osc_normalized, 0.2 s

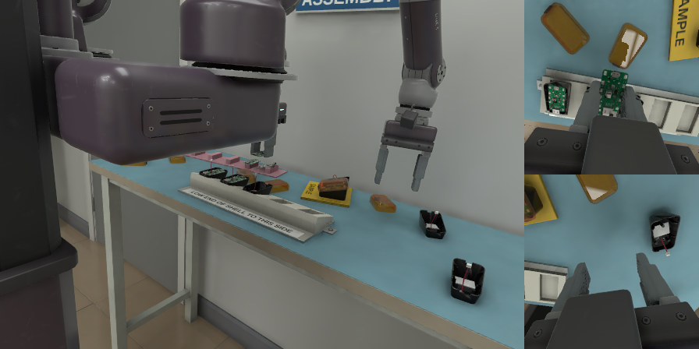R 487 -269 100, -8 1 -100, 37 -93 -4, 64. L 426 46 109, 1 0 -100, 3 -100 0, 31. Base. Camera -234 -454 302, 76 57 -30, 62 -78 8

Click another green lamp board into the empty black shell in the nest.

[0.112, -0.232, -0.010, 0.006, -0.051, 0.090, -0.36, -0.100, -0.162, 0.004, 0.004, 0.004, -0.010, 0.48, 0.000, 0.000, 0.000]
